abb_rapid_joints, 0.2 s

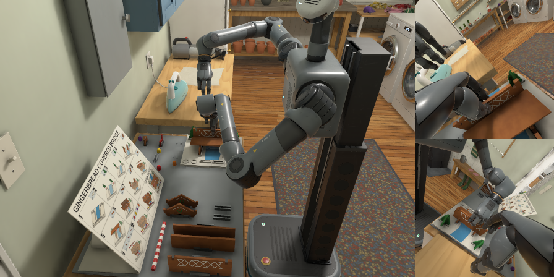R joints 49 96 -43 120 131 -66 -59, 475 -245 1008, 0 0 -100, 0 100 0, 75, tips 17 1 124, 28 92 125, 6 93 125, -13 40 67. L joints 42 29 -55 116 63 -69 -12, 433 -104 885, -3 -3 -100, 0 100 -3, 2, tips 16 -38 124, 24 -56 125, 6 -56 124, -14 -43 56. Torso joints 641. Base. Camera 347 1065 1638, 8 -82 -56, -100 -9 -1
T_ROB_R: MoveAbsJ [49.0,96.1,-43.2,120.2,130.7,-65.7,-58.6], vmax, fine, tool0;
T_ROB_R: g_MoveTo 74.6;
T_ROB_R: Set_thumb [16.8,1.1,123.7];
T_ROB_R: Set_index [27.7,91.7,125.1];
T_ROB_R: Set_middle [5.6,92.7,124.9];
T_ROB_R: Set_ring [-13.1,40.1,66.6];
T_ROB_L: MoveAbsJ [42.5,29.4,-55.4,116.1,62.9,-68.7,-11.7], vmax, fine, tool0;
T_ROB_L: g_MoveTo 2.0;
T_ROB_L: Set_thumb [16.5,-37.8,123.5];
T_ROB_L: Set_index [24.3,-56.0,125.3];
T_ROB_L: Set_middle [5.6,-56.4,124.1];
T_ROB_L: Set_ring [-13.6,-43.0,56.1];
Set_torso [641.4];
Set_base [0.0,0.0,0.0];

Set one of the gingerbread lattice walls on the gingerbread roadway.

T_ROB_R: Set_thumb [16.8,0.9,123.7];
T_ROB_R: Set_index [27.5,91.9,125.1];
T_ROB_R: Set_middle [5.6,92.9,124.9];
T_ROB_R: Set_ring [-13.1,40.1,66.7];
T_ROB_L: g_MoveTo 2.6;
T_ROB_L: Set_thumb [16.5,-36.7,123.5];
T_ROB_L: Set_index [24.3,-57.0,125.3];
T_ROB_L: Set_middle [5.6,-57.4,124.1];
T_ROB_L: Set_ring [-13.5,-43.0,56.0];
